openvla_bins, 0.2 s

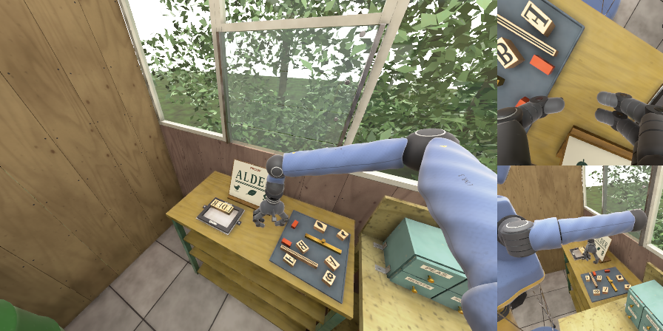R 106 297 839, -1 81 59, -100 -4 5, 49, tips 0 -36 160, 15 36 161, -15 36 161. Camera 1662, 0 -81 -58

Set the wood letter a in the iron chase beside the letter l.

167 141 109 128 158 149 82 128 128 128 128 128 128 128 128 128
